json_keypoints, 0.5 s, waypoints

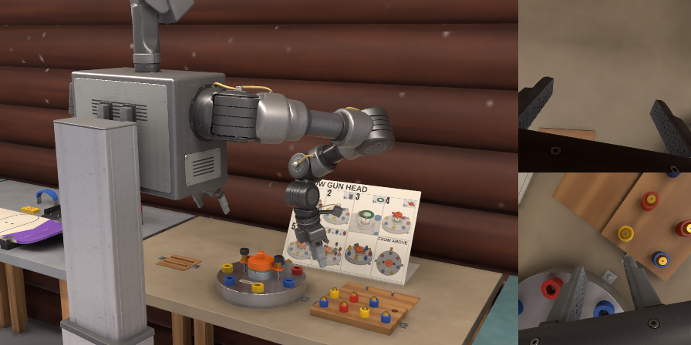R 458 -231 129, 28 -10 -95, -56 -82 -8, 42. L 548 261 174, 47 0 -88, 0 -100 0, 110. Base. Camera -961 -1136 788, 76 60 -23, 62 -79 -1
{"right": {"points": [424.4, -219.1, 243.4, 475.8, -205.5, 131.4, 440.7, -256.8, 126.4]}, "left": {"points": [492.2, 260.3, 280.0, 548.5, 195.6, 173.8, 548.0, 325.5, 173.9]}, "base": [0.0, 0.0, 0.000]}

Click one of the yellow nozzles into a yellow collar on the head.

{"right": {"points": [419.9, -269.5, 193.7, 474.6, -243.0, 85.7, 467.2, -304.9, 84.7]}, "left": {"points": [492.2, 260.3, 279.9, 548.5, 195.7, 173.7, 548.1, 325.6, 173.9]}}
